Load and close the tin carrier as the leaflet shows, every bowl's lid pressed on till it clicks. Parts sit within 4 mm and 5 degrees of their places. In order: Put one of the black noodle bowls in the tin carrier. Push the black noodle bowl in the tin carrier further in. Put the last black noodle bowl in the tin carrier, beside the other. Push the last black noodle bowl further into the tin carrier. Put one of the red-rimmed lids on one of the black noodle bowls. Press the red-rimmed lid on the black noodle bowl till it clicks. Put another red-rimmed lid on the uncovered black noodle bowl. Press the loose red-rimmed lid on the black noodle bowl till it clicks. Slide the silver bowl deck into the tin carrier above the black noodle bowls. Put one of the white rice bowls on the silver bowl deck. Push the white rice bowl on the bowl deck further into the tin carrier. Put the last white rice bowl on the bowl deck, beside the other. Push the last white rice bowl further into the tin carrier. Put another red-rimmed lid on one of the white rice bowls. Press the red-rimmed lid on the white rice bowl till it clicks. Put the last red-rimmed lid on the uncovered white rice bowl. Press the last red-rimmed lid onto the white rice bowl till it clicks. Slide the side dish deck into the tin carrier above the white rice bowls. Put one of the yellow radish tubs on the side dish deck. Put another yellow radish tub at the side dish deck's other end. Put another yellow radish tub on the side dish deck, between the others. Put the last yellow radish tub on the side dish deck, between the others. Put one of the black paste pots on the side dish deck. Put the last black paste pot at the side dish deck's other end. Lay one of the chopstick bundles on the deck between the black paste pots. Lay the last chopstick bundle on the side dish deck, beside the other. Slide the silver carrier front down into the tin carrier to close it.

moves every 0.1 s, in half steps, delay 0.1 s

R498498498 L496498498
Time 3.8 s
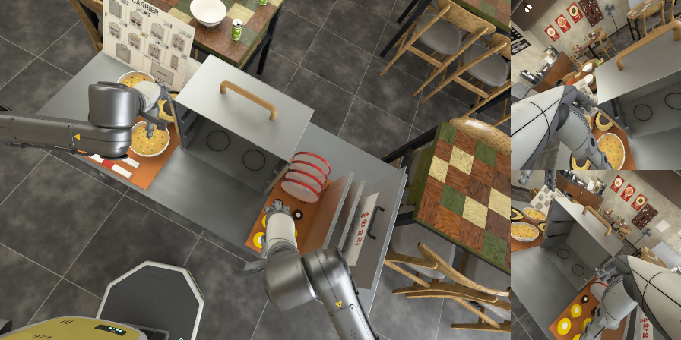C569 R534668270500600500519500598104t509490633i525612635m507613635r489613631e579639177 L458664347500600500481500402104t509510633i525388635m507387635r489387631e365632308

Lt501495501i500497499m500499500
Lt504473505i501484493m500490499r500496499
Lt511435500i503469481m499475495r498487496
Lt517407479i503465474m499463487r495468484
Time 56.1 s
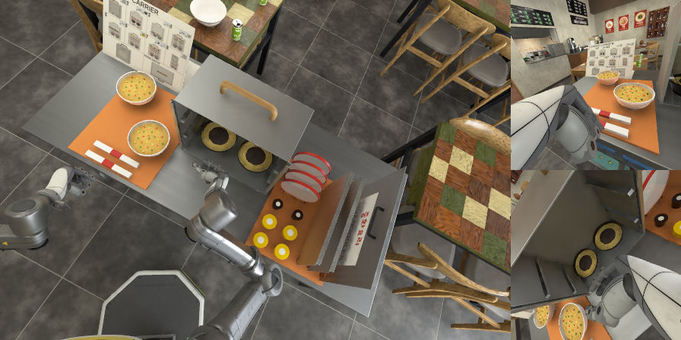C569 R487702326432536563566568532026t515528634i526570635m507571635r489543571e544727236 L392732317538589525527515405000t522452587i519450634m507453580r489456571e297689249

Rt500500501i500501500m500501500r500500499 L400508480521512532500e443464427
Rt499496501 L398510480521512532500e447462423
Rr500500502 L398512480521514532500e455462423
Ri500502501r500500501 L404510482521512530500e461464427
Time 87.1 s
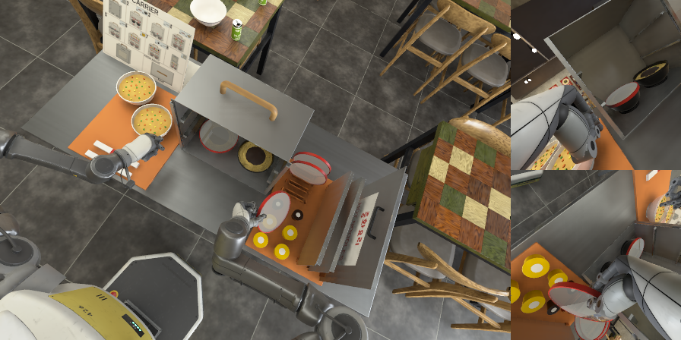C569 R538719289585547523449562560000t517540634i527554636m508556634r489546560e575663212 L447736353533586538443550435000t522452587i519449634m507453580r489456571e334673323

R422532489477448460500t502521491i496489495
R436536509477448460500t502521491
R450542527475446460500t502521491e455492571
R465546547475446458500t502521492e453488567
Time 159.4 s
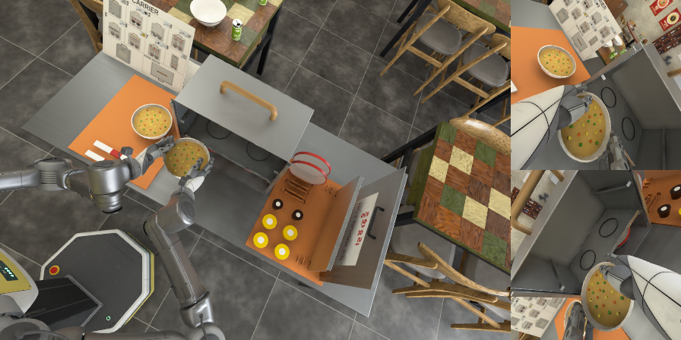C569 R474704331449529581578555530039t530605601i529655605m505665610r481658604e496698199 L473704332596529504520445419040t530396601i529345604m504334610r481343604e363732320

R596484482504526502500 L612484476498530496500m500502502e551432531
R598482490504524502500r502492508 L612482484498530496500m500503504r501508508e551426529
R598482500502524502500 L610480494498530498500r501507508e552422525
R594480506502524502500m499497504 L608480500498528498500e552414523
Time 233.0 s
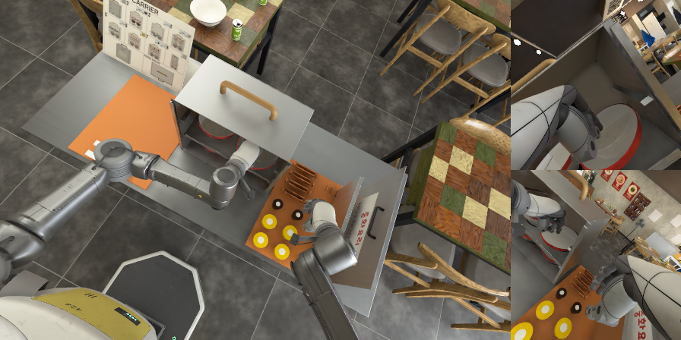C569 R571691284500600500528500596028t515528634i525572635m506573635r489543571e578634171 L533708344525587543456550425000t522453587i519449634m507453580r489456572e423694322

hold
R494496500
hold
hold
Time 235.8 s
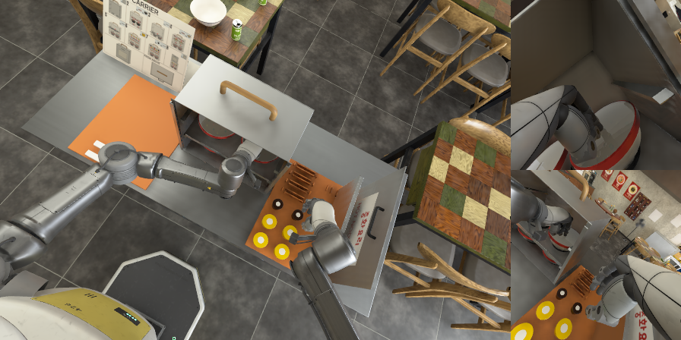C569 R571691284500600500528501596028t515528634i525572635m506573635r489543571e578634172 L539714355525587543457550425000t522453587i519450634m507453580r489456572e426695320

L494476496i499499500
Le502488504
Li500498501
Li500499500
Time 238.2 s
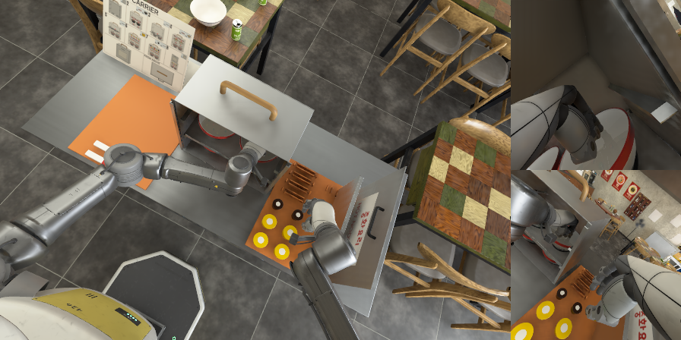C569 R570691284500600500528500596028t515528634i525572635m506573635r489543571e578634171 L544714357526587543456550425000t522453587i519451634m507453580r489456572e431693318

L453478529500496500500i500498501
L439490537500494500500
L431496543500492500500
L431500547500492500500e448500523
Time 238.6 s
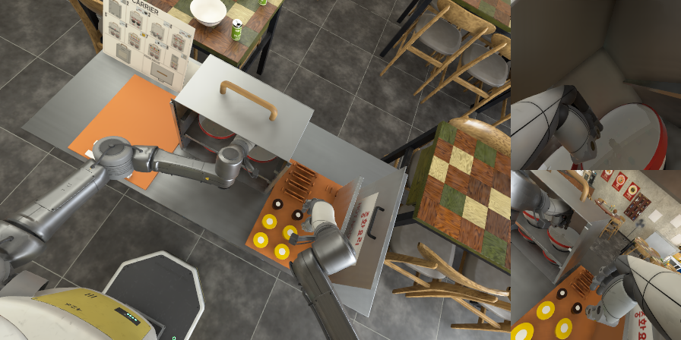C569 R570691284500600500528500596028t515528634i525572635m506573635r489543571e578634171 L534711363524586544458550424000t522453587i519449634m507453580r489456572e423692323

L431500547500494500500
L431500547500494500500
L429498545500494500500
L429500545500492500500e448498517
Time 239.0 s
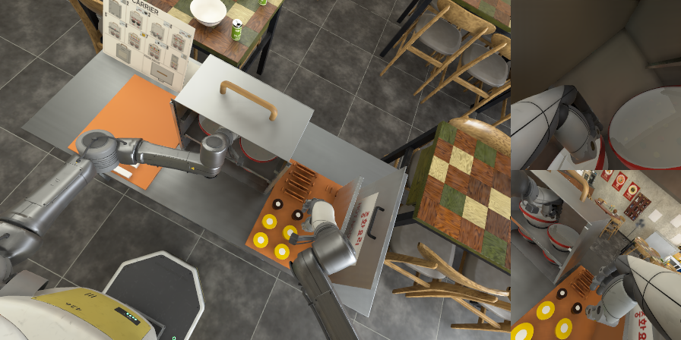C569 R570691284500600500528500596028t515528634i525572635m506573635r489543571e578634171 L520711373522586545462550422000t522453587i519449634m507453580r489456572e412692327

L431500547500492500500
L435500545500494500500
L443504537500496502500
L456510527500496500500
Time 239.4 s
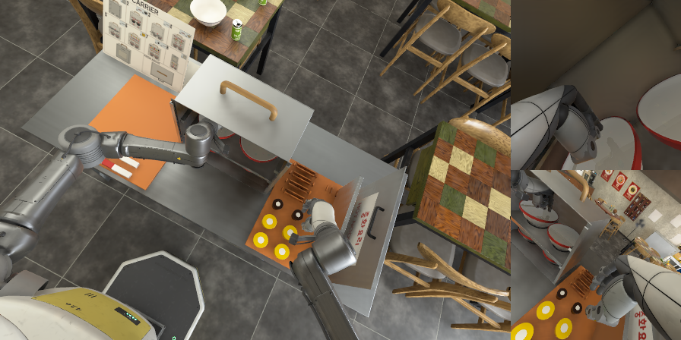C569 R570691284500600500528500596028t515528634i525572635m506573635r489543571e578634171 L506711383520586546465550421000t522453587i519449634m507453580r489456572e400693330

L474518514
L488522504500498500500
L496518498
L498514496
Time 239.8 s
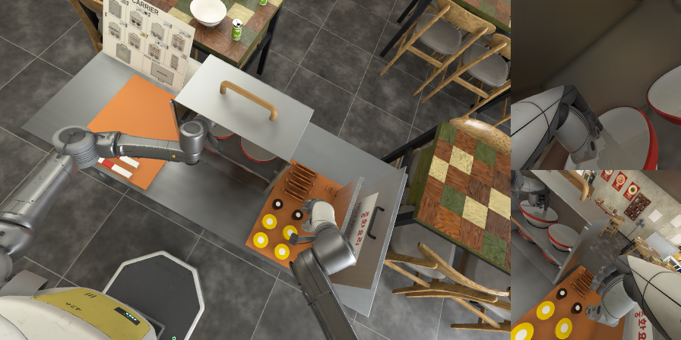C569 R570691284500600500528500596028t515528634i525572635m506573635r489543571e578634171 L502715386519586546467550420000t522453587i519448635m507453580r489456572e395695330

L496512494
L494512492e498500500
L494510492i500503499
L494510492
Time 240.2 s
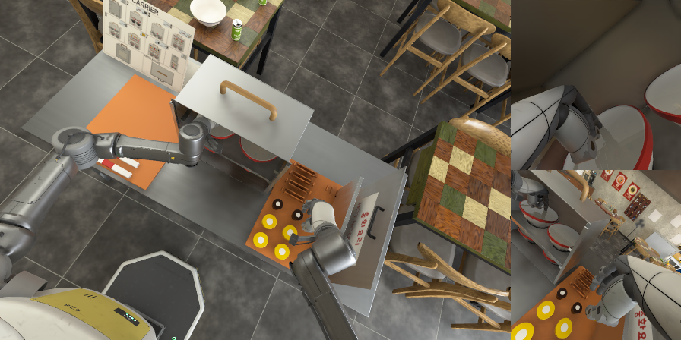C569 R570691284500600500528500596028t515528634i525572635m506573635r489543571e578634171 L501715384520586547467551421000t522453587i518443636m507453580r489456572e395695330

L494508494
L494504496i501509497
L494492496i502511497
L496482498i502512496
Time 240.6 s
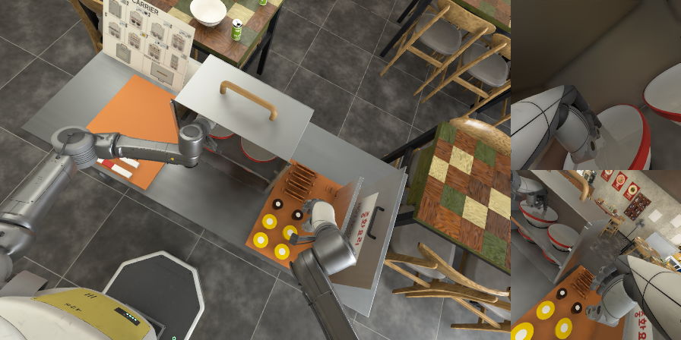C569 R570691284500600500528500596028t515528634i525572635m506573635r489543571e578634171 L501715383519586547467551420000t522453587i518442636m507453580r489456572e394695330

L498474498i502510497
L498470498i500502500
Li499497501
L496490498i499496501
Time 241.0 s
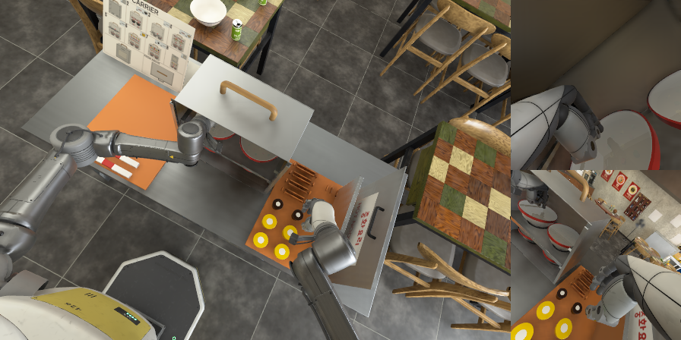C569 R570691284500600500528500596028t515528634i525572635m506573635r489543571e578634171 L501711383519587546467550420000t522453587i519452633m507453580r489456572e394693331

Li500498501
hold
L500498498
L510498490500502500500i499498501
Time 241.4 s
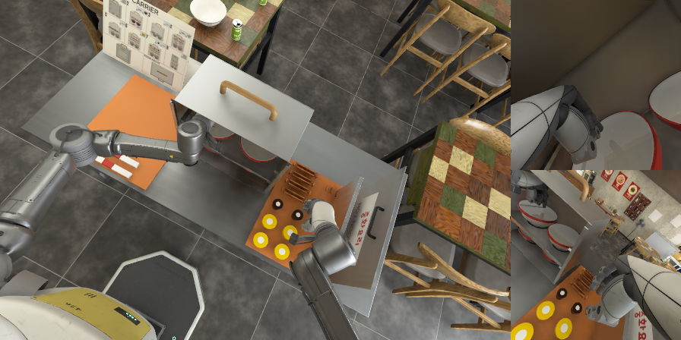C569 R570691284500600500528500596028t515528634i525572635m506573635r489543571e578634171 L501710383519587546467550420000t522453587i519450634m507453580r489456572e394693331

L524498478500504500500
L541500465500506500500e538500493
L553500457500506500500e548498491
L559500453500508500500e554498489
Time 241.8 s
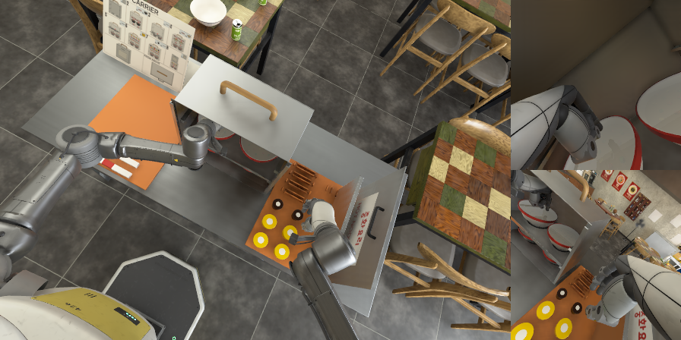C569 R570691284500600500528500596028t515528634i525572635m506573635r489543571e578634171 L508711378520587546464550421000t522453587i519448634m507453580r489456572e399693330

L561498451500508500500e556498487
L561500449500508500500
L561500449500508498500
L559500451500508498500
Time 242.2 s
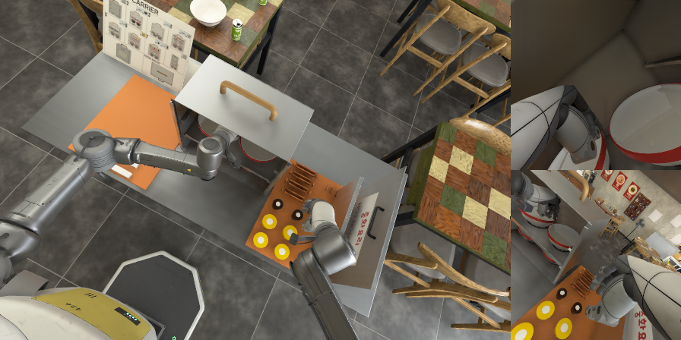C569 R570691284500600500528500596028t515528634i525572635m506573635r489543571e578634171 L521711368522587544460550423000t522453587i519448634m507453580r489456572e409693328

L555502455500508500500e552498481
L543506463500506500500e540498483
L528512475e528502485
L512518488500502498500
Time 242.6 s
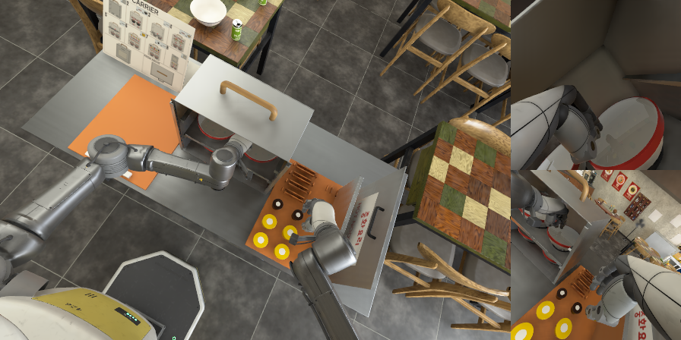C569 R570691284500600500528500596028t515528634i525572635m506573635r489543571e578634171 L532712360525587543456550425000t522453587i519448634m507453580r489456572e419693324

L502520496
L498516498
L500512498i500501500
L506512500
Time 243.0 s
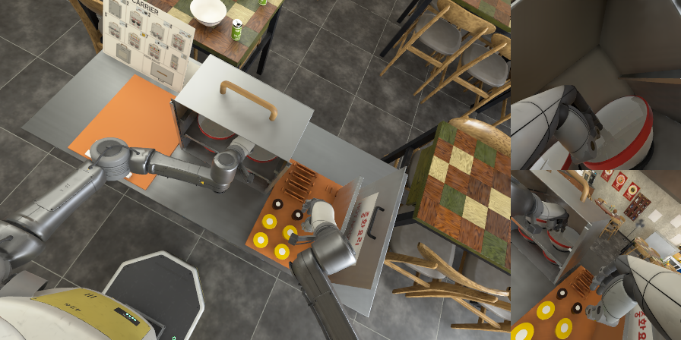C569 R570691284500600500528500596028t515528634i525572635m506573635r489543571e578634171 L533715359526586544456551426000t522453587i518447635m507453580r489456572e421695323

L510512502
L512512502
L510512500
L506510500
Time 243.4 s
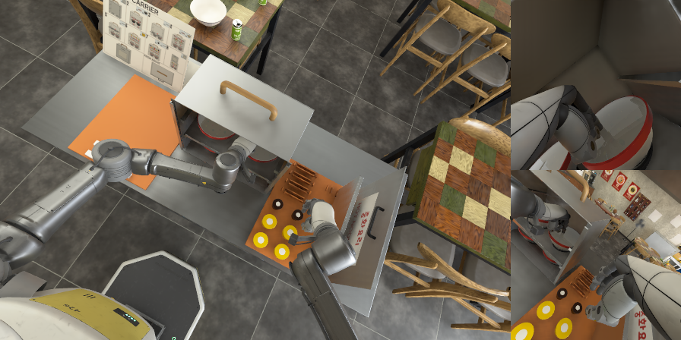C569 R570691284500600500528500596028t515528634i525572635m506573635r489543571e578634171 L535715359526586544457551426000t522453587i519449634m507453580r489456572e422695322

L506508498
L504496500
L502486500
L500476500
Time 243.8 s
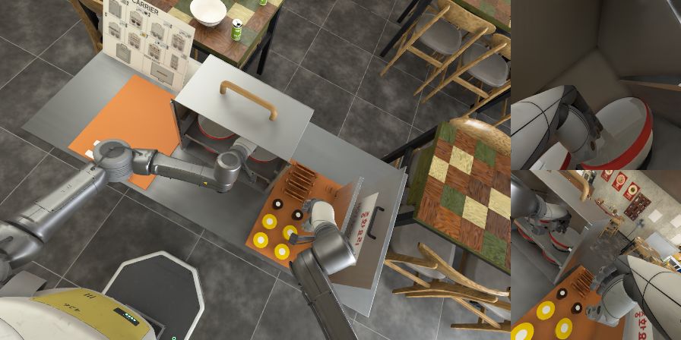C569 R570691284500600500528500596028t515528634i525572635m506573635r489543571e578634171 L536714359525587543456550425000t522453587i519450634m507453580r489456572e423694322

L496470498i500499500
L494478496
hold
hold
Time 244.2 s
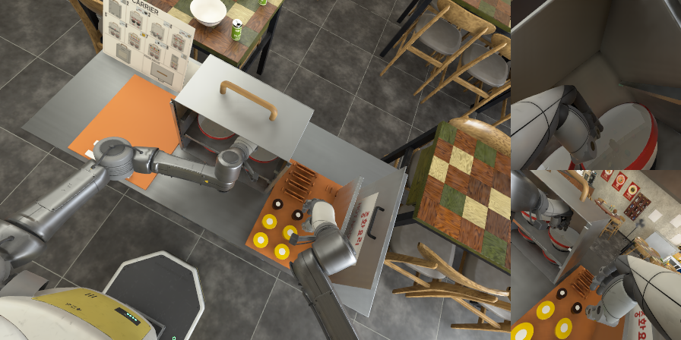C569 R570691284500600500528500596028t515528634i525572635m506573635r489543571e578634171 L536710359525587543456550425000t522453587i519451633m507453580r489456572e424692322

Li500498501
hold
hold
L506498496i499498501
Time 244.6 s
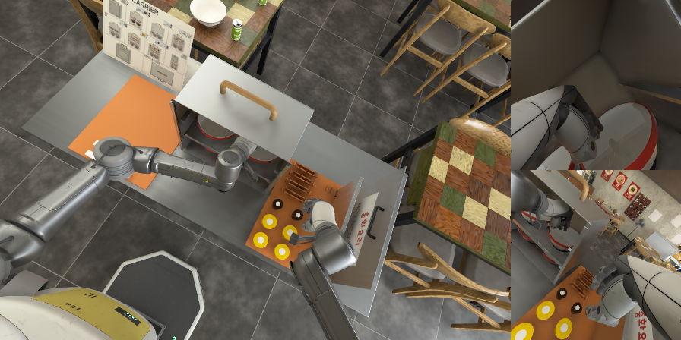C569 R570691284500600500528500596028t515528634i525572635m506573635r489543571e578634171 L536711359525587543456550425000t522453587i519450634m507453580r489456572e424692322

L518500496e524492492
L530506491e534490485
L530510493
L520516494
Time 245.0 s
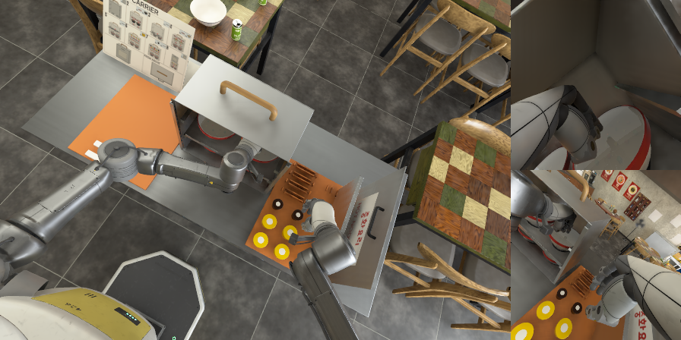C569 R570691284500600500528500596028t515528634i525572635m506573635r489543571e578634171 L541712358525587543456550425000t522453587i519450634m507453580r489456572e427691321

L508518496
L500518498
L496514500
L492512500
